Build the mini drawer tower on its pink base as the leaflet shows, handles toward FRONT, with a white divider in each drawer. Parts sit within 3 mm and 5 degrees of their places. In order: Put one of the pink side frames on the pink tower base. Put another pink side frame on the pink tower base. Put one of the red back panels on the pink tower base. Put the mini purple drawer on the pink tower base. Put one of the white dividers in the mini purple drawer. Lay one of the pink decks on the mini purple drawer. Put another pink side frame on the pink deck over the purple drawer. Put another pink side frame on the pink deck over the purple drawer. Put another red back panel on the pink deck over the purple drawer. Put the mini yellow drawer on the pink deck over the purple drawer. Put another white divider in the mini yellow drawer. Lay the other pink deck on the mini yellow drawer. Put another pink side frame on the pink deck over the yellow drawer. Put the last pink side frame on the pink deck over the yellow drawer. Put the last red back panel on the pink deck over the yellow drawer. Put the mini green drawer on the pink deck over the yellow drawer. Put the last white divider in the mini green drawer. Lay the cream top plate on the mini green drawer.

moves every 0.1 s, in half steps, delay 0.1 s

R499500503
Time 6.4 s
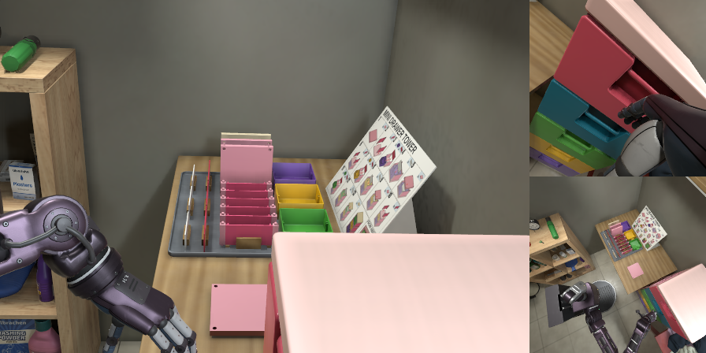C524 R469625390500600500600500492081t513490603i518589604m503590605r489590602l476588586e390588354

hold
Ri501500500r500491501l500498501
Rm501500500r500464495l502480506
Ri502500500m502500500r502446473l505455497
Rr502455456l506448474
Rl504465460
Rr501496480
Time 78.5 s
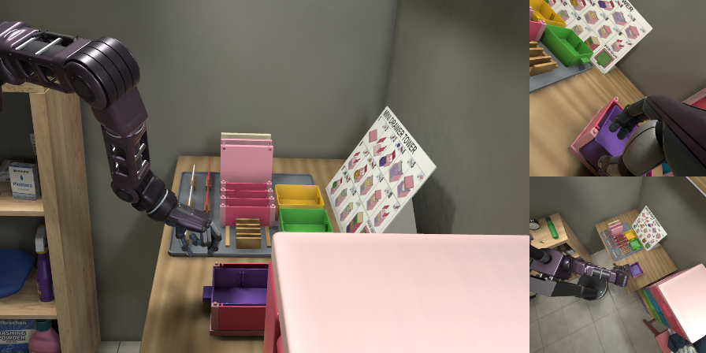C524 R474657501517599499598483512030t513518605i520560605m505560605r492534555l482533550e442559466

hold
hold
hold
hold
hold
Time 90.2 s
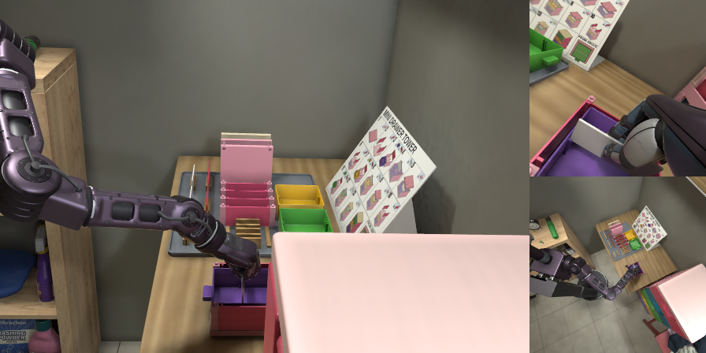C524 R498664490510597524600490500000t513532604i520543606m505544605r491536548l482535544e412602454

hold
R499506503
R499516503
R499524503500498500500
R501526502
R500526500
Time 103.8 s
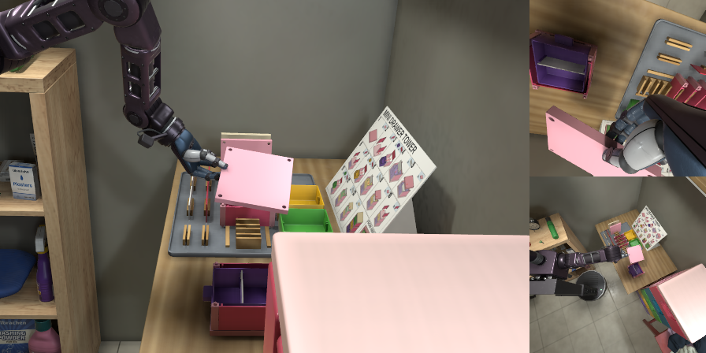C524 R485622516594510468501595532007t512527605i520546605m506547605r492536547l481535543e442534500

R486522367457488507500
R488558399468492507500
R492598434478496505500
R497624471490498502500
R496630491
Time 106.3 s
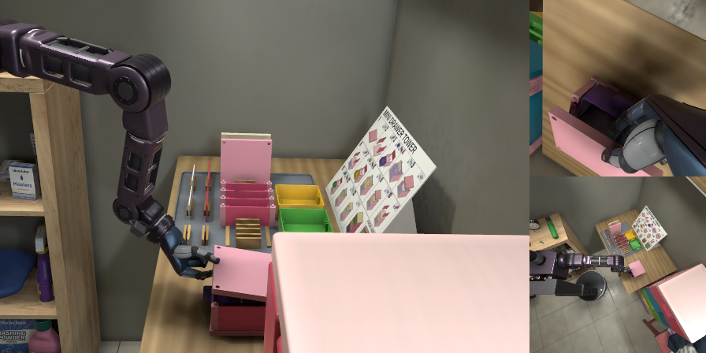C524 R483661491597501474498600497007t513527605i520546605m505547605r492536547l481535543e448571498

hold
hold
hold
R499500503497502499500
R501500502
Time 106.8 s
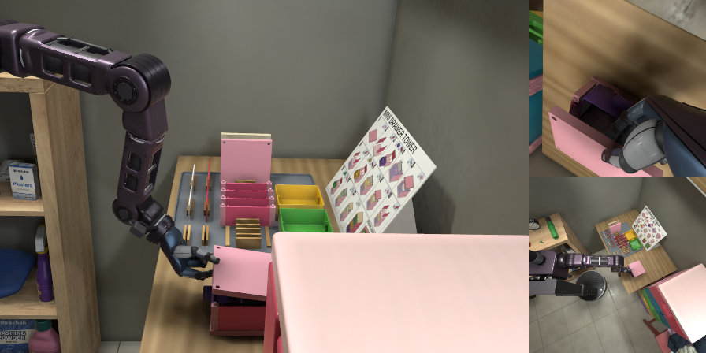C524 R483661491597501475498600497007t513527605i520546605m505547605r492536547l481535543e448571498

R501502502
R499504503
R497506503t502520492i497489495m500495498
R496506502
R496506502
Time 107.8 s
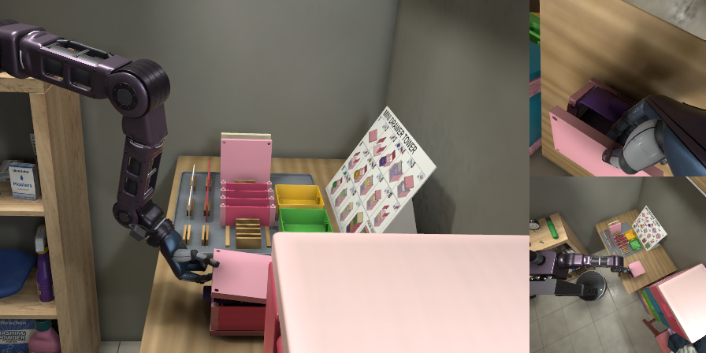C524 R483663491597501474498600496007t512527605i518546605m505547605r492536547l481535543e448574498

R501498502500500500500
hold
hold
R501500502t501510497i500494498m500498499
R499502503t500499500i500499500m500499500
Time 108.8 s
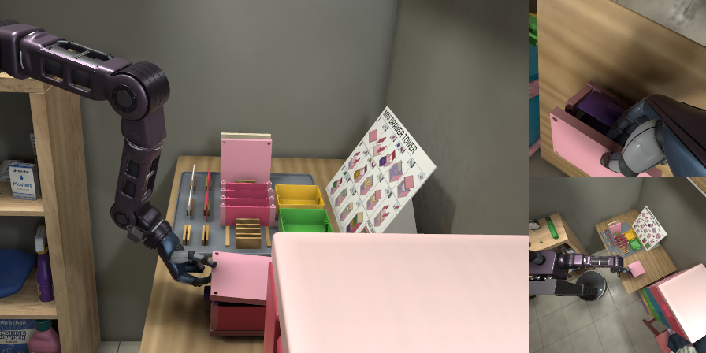C524 R481664491596501474498600497015t512522605i519551605m505550605r492536547l481535543e448575498

R481504501t500501500
R477500501
R472496501
R472490501i500501500m500501500r500499501l500500501
R476484499t500501500l501498502
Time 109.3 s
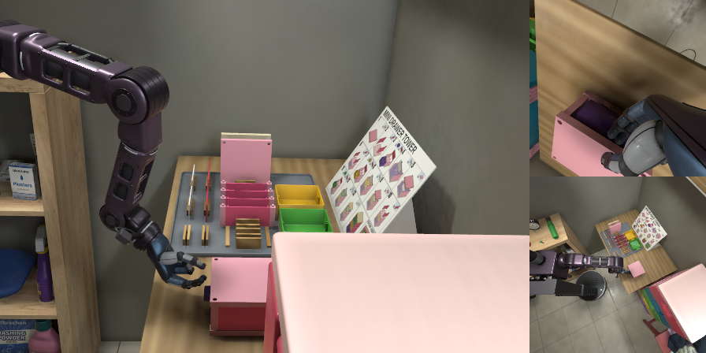C524 R475665491597501474498600496017t512523604i519552605m505553605r492536547l481535543e447577498

R485486500i501502500r500498505l500499503
Rt501501500r500499504l501498504
Rt501501500l500500505
Rr500501503
Rt500501500r500500503
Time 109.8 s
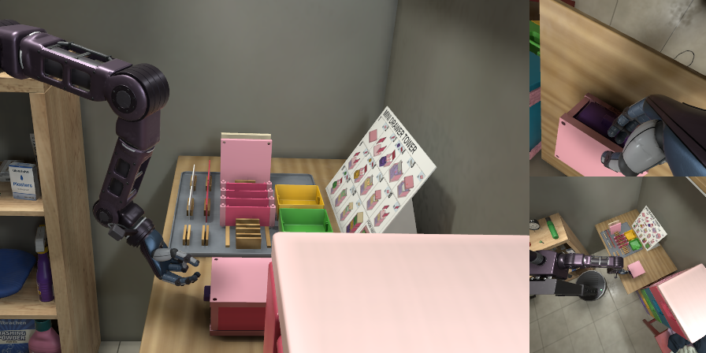C524 R473663490597501474498600496017t513524604i520554605m505554605r492534551l482533548e448575498

R500484504501500502500t500499500i500501500m500501500
R502456510504502505500t500499500l501500501
R509448531514508514500r500500501
R516464558529514527500r500500501
R522484579538518538500
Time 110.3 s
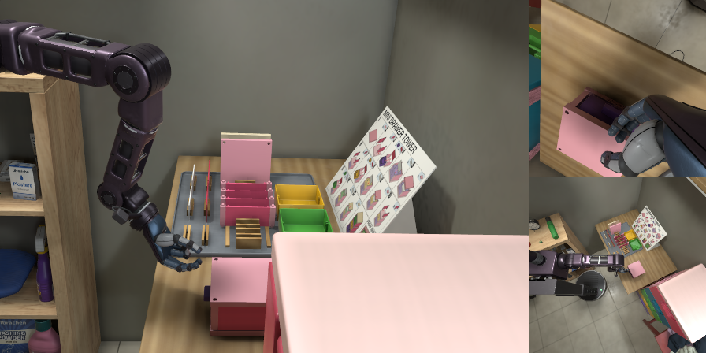C524 R474656494595510471491600504018t513524604i520554605m505555605r492534554l482533550e448566498

R526490589541520541500
R529492594543524541500
R530492598543528541500
R533494603542530539500
R535494613542532539500
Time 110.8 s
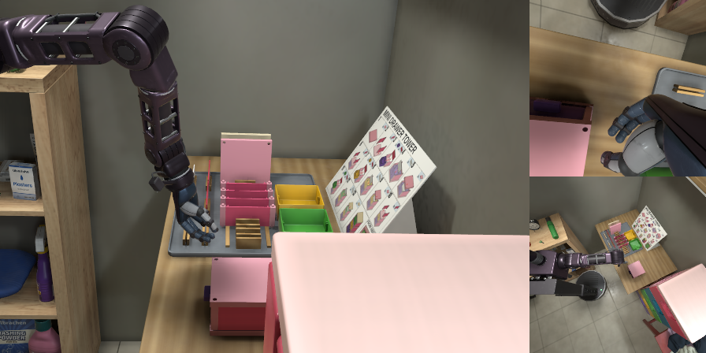C524 R480655517576553464463583542019t513524604i520555605m505555605r492534555l482533550e448552499

R537494619544534533500
R537494623547536528500
R535496624546538522500
R535498624548538517500
R533500621550538511500
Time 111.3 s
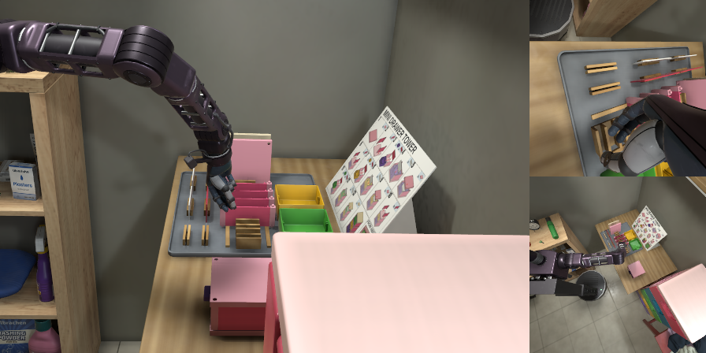C524 R489655548548583472465548581019t513524604i520555605m505555605r492534555l482533550e450561502

R530500618552536506500
R528500614556532500500
R525502607557528496500
R520518589550524494500e492570527
R511542563535516496500
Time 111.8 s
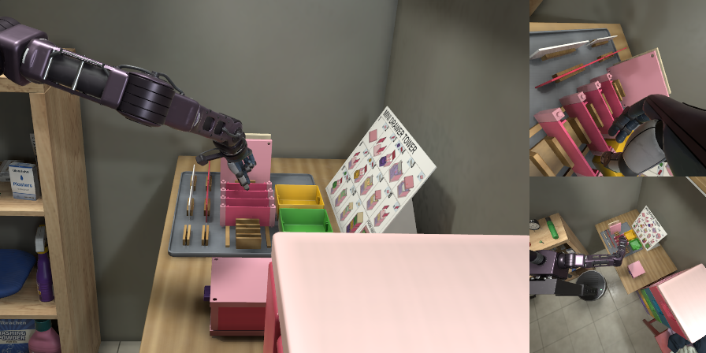C524 R497655578541591501490503599019t513524604i520555605m505555605r492534555l482533550e449581506

R504554535520508496500
R497546514510504498500
R494528502
R494512500
hold
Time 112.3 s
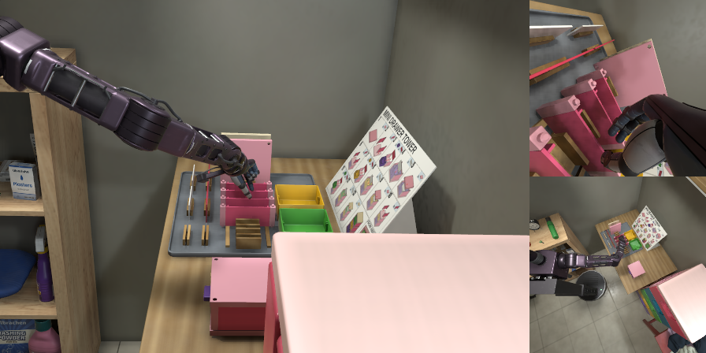C524 R499665584543590511496490599019t513524604i520555605m505555605r492534555l482533550e446595511

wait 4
R496498500
hold
hold
R496498502
hold
hold
R496514502
R496530500
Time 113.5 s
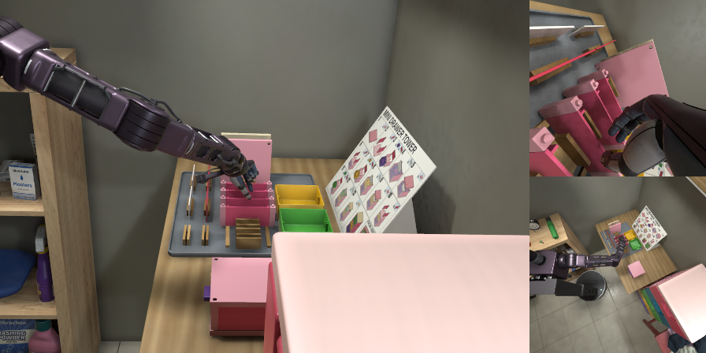C524 R498665584543590511496490599019t513524604i520555605m505555605r492534555l482533550e446595511

R496540500
R496536500
R496522502
hold
hold
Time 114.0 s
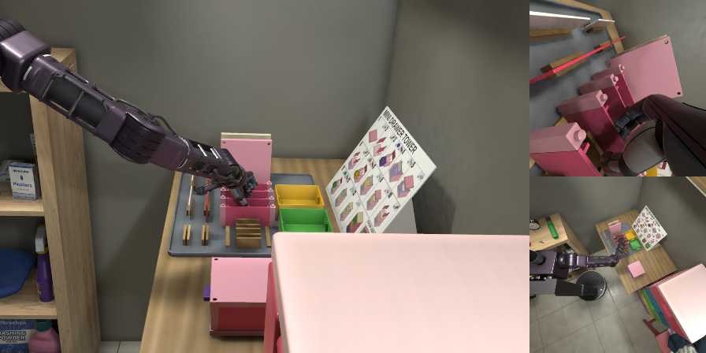C524 R498673584543590511496490599019t513524604i520555605m505555605r492534555l482533550e443603514

hold
Rt500504500i500496500m500495500
hold
Rt500504500m500495500
Rt500504500i500496500m500494500
Rt500504500i500496500m500495500
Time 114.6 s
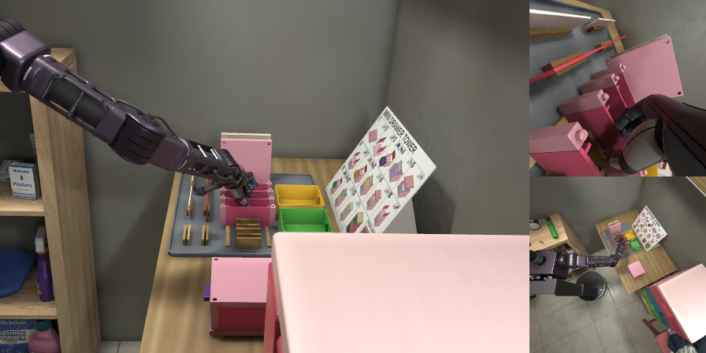C524 R498674584543590511496490599010t513528604i520551605m505550605r492534555l482533550e443603514

Rt500504500i500496500m500494499
Rt500504500i500496500m500495499
Rt500504500i500496500m500496500
Rt500499500i500496500m500501500
Rt500503499i500500499m500499499
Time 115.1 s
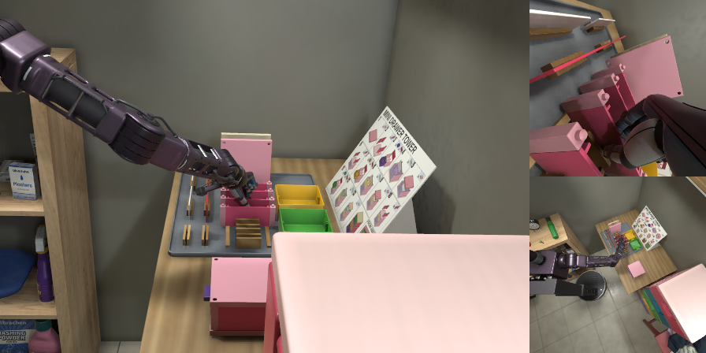C524 R498673584543590511496490599001t513531605i520545605m505544606r492534555l482533550e443603514

Rt500507498i499499499m500496498r500500499l500500499
Rt501510497i499499499r500500498l500500498
R498488501t501508497
R498470501i500496499m499496498r500500498l500500498
R498446501t500506498r500500498l500500498
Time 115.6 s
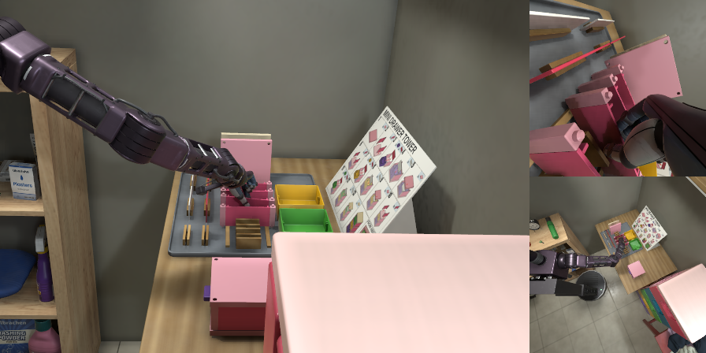C524 R498672584543590511496490599000t513533604i519546605m506544606r492534553l482533548e443602514

R496426502r500500498
R496412500t500507498i499497499r500500498l500500498
R496404500
R496420502r500500498l500501498
R494456502
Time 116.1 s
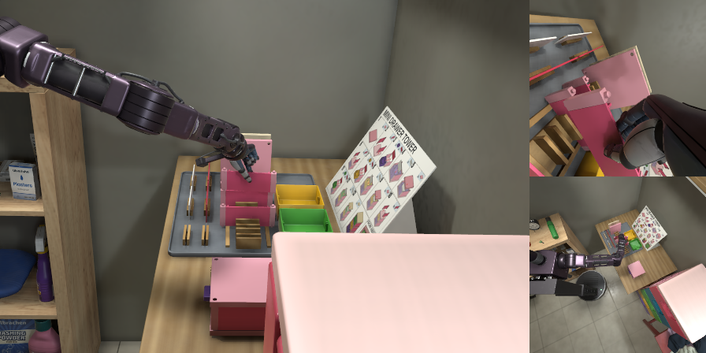C524 R498652584543589511496490599000t513532604i520545605m505544605r492534550l482533546e449586508

hold
Rr499501499l500501499
hold
hold
B503497493
B507491481
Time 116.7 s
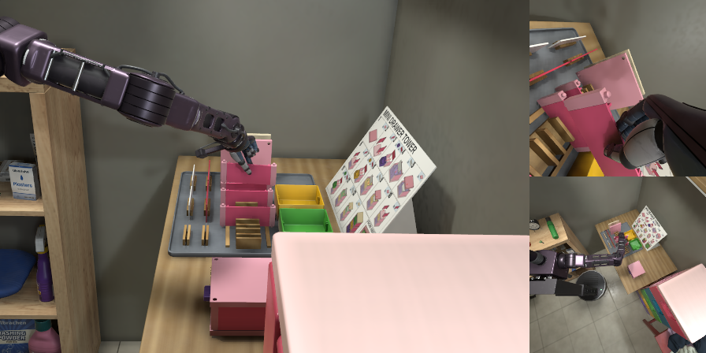C524 R498649584543590511496490599000t513532604i520545605m505544605r491535549l482535544e450581507

B511485468
B516479456
B520474446
B522470438
B524466430
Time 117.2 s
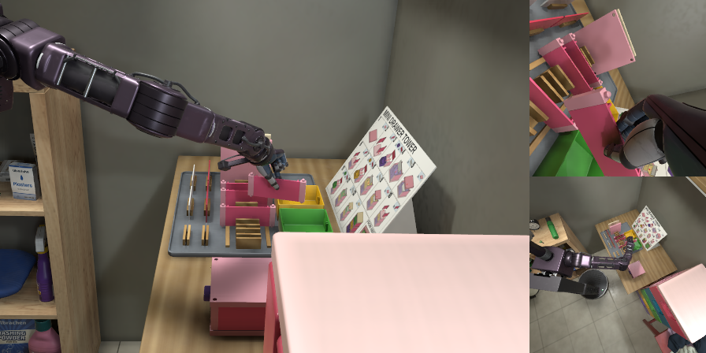C524 R518649560544590504512490599000t513532604i520545605m505544605r491535549l482535544e457582494

B525464427
B526463424
B525464426
B524466429
B522469436
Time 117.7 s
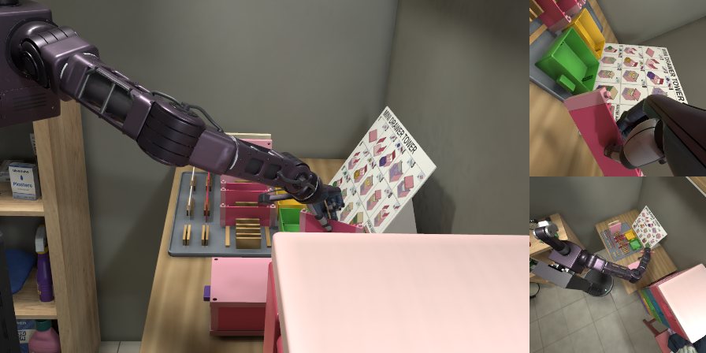C524 R544649512543590492538490592000t513532604i520545605m505544605r491535549l482535544e467582465

B520473444
B516479456
B511485467
B507490479
hold
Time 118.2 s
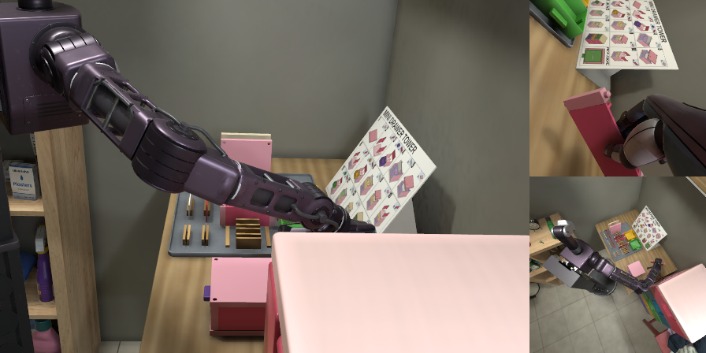C524 R553649477541590484554490584000t513532604i520545605m505544605r491535549l482535544e468581443

hold
hold
hold
hold
hold
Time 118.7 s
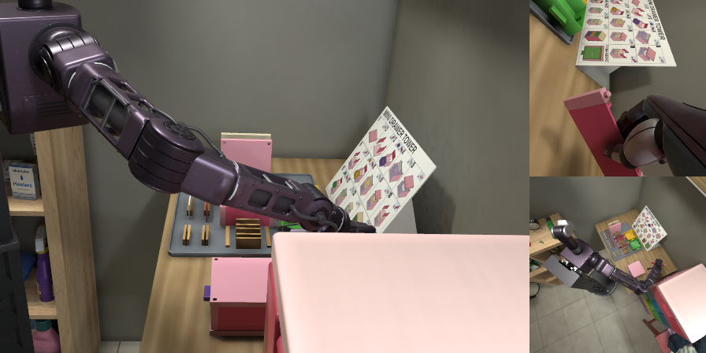C524 R553649477541590484554490583000t513532604i520545605m505544605r491535549l482535544e468581441

hold
Rt499507498m500496498e491520499
Re485538500
R497500503e481546501
Re480550504
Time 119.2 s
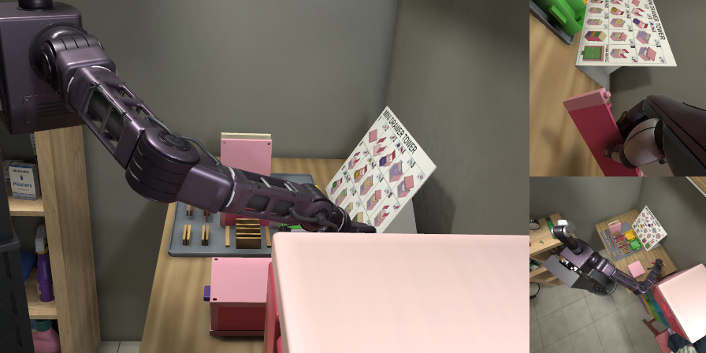C524 R553649477541590484554490583000t512532604i520545605m505544605r491535549l482535544e467585441

R499498503e478558509
R498498501e478564516
Re479566522
Re480570530
Re486570538
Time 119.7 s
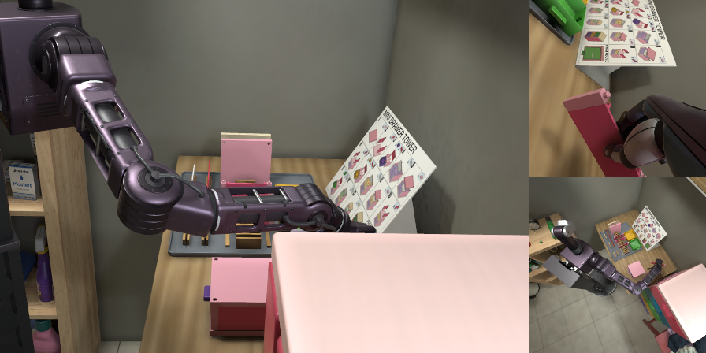C524 R552649477541590484554490583000t512532604i520545605m505544605r491535549l482535544e461600444

Re489562541
hold
hold
hold
R494474500499498498500
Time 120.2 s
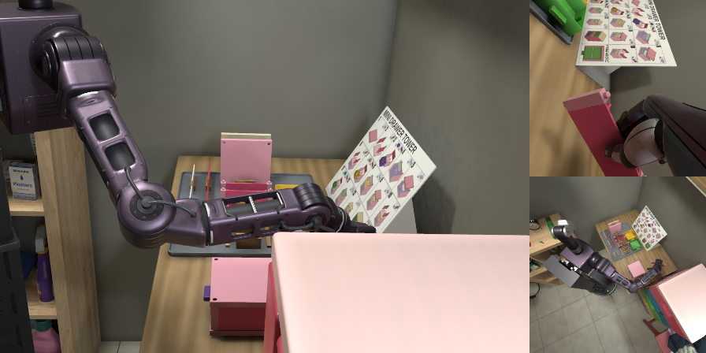C524 R553649477541590484554490583000t512532604i520545605m505544605r491535549l482535544e459611451

R485452500497494493500
R454458498492484482500e449500467
R422480496488472470500
R397496491484462468500
R387500489482456473500
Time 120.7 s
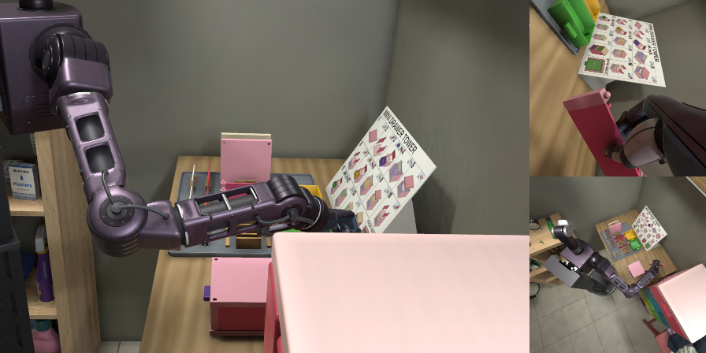C524 R542642476556581485540488591000t512532604i520545605m505544605r491535549l482535544e449611444

R382500489482454488500
R385500490484454504500
R390500490491454519500
R398502491496458532500
R414518491500462537500
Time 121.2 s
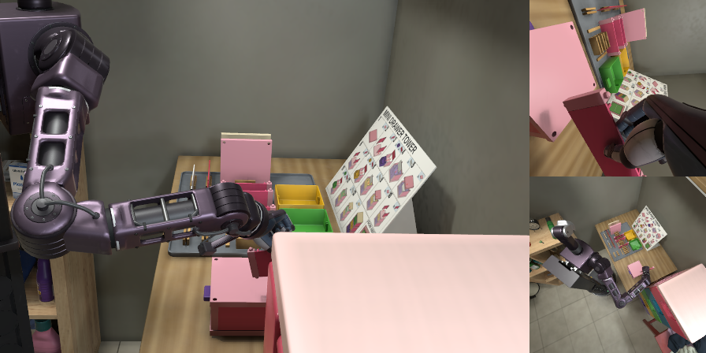C524 R513641472560580500502498600000t512532604i520545605m505544605r491535549l482535544e426606435

R430536494505468537500
R458550498504482524500
R483550501503492512500
R494532502
R499512503
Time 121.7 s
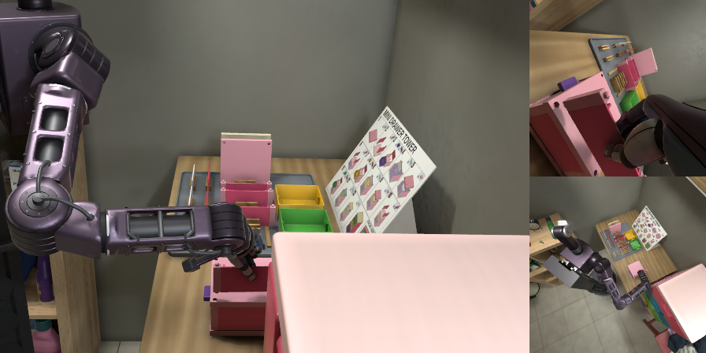C524 R501652471542590512484495599000t512532604i520545605m506544605r491535549l482535544e424603433

hold
hold
Rt501507498
hold
hold
R501500502
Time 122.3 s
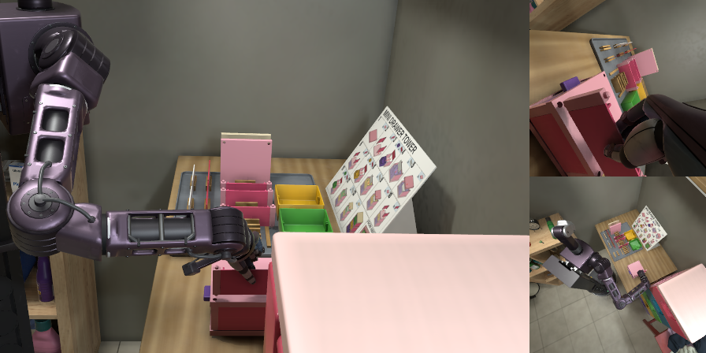C524 R501652471541590512484495599000t513532605i520545605m505544605r491535549l482535544e425604433

hold
R501500502
R501500502
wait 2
R496504502498502501500
R494508500497504499500
R496508500
R498504501
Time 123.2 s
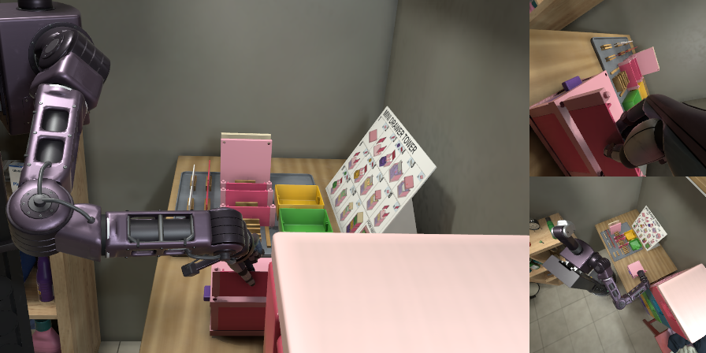C524 R500653471541590510485496599000t513532605i520545605m506544605r491535549l482535544e424604434

R501506502
R501508502
R501508502
R499508503
R499506503
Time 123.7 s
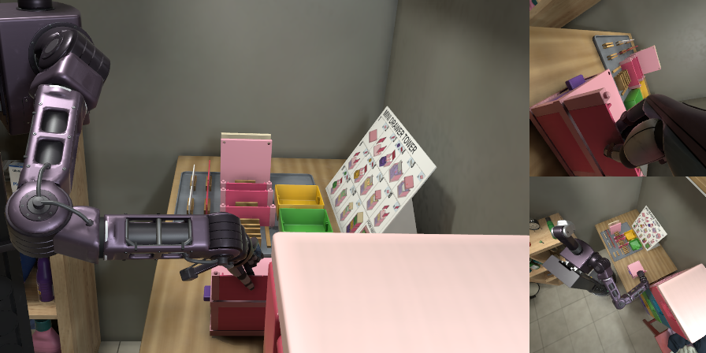C524 R500655471542590510486496599000t513532605i520545605m506544605r491535549l482535544e424605434

hold
hold
Rt500503499i500499500m500498499
R501498502t501500500i500499500m500499500
Rt500498500i500502500m500502500
R501494502t500496500i500504500m500505500
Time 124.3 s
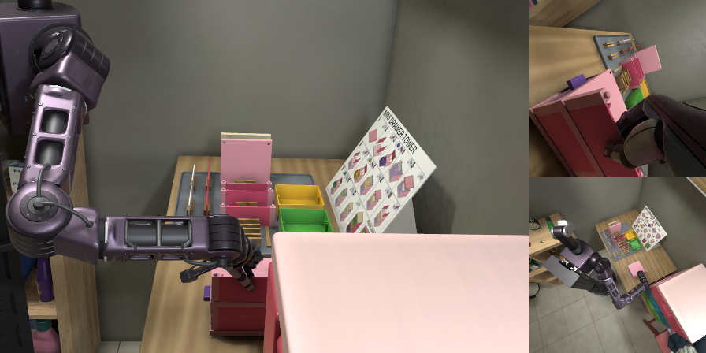C524 R500656471542590510486496599000t513532605i520545605m506544605r491535549l482535544e424605434

R499482503t500492500i500510500m500512500r500500502l500500501
R499464503i500508500m500510500r500499504l500498502
R499440503t500496500m500506500r500500503l500499502
R501426513r500500503l501498503
R500444556498500496500r500500502
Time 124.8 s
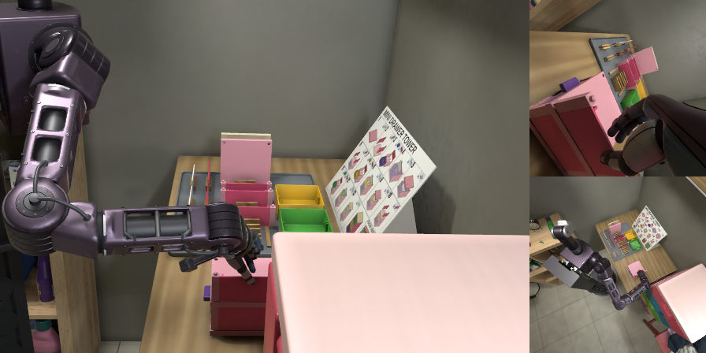C524 R500649471542590510486496599018t513524605i520554605m506555605r491534552l481534546e423603433

R500472604499502492500l501499503
R498492631501502491500r500500502e530506505
R497498638503502492500
R498500640507500497500l500500501
R498498640511500500500r500499501
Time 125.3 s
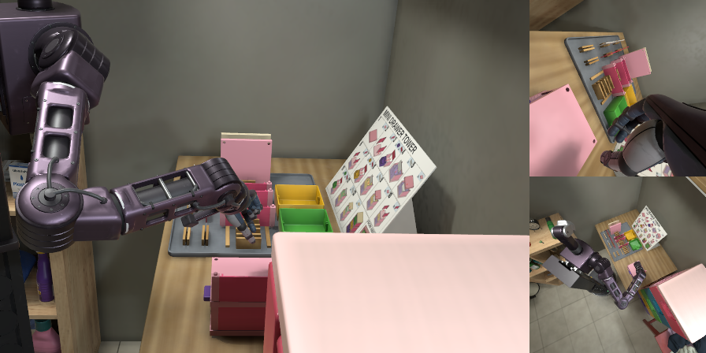C524 R500641494547588509487497599018t513524605i520554605m506555605r491534554l482532549e429602433

R500498639513500505500e577540544
R500498639513500510500e576554562
R501498636513498516500e573562580
R501498636513498521500e569566597
R500500639510498524500e567564613
